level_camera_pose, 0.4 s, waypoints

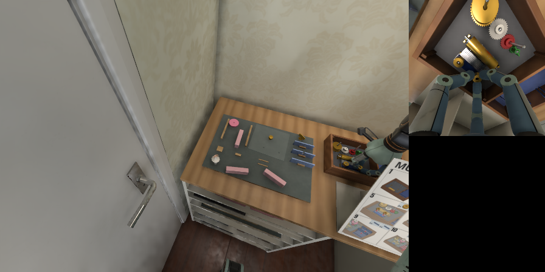R 588 641 310, 0 100 0, 100 0 -9, 13, tips 0 -14 147, 13 6 146, -13 8 146. Base. Camera 698, 0 82 58, 100 0 0
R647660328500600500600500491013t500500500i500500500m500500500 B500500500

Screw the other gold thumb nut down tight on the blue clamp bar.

R647660327500600500572500569021t500495500i504502500m496502501
